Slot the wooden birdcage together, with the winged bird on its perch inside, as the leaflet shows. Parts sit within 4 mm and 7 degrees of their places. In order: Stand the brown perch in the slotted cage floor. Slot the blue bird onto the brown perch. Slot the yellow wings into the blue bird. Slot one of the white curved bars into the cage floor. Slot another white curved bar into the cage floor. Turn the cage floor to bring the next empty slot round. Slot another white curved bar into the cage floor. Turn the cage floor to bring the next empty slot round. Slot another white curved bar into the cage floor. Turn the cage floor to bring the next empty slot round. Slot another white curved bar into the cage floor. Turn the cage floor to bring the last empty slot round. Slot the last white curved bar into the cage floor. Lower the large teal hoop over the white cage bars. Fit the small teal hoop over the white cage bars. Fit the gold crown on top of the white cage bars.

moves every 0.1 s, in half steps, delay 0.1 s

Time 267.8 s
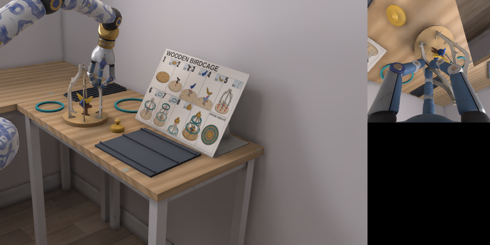C522 R430630649481598508409479537010t500483646i509505647m491505647e406544575

Ri498499500
Ri497499500m502499499
Ri496499499m502499498
Ri496499499m503499498
Rm503499498
Ri496500498m504500498
R500502500i497500498
R500506500i498501498m505500498
R499504498i499502498m505501499
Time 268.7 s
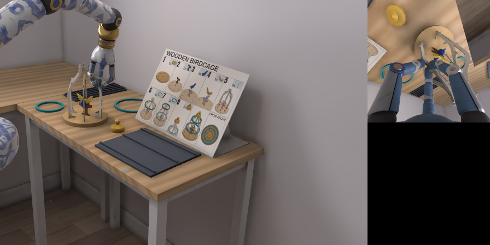C522 R430631649481598508409479537008t500483646i508504646m491505646e406544575

R499502496
R500500494
R500500494
hold
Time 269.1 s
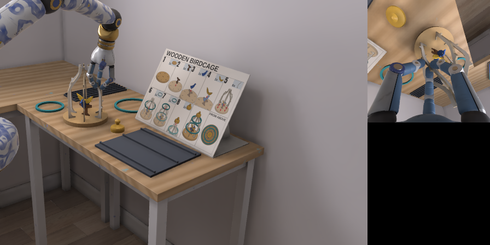C522 R430631648481598508409479537009t500483646i510506646m493506646e406544575

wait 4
Ri499499500m499499500
R500498500i500500501m501500500
R500496500t500499500i501501500m499501500
R500494500t500498500i501501500m499501500
R504492499i502501499m499501500
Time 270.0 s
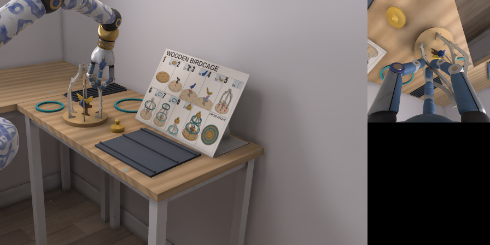C522 R430631648481598508409479537011t500483646i511506647m492506647e406543574

R509488495t500501500m499501500
R516480492i503502500m496502500
R520472490m494502500
R517474489i502501501
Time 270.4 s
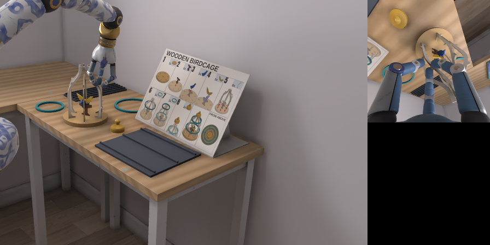C522 R432628647481598508409479537014t500482646i512508646m490507647e407542573

R507478484
R493472464495502498500
R480462441492504497500i501500500
R469452424490514495500
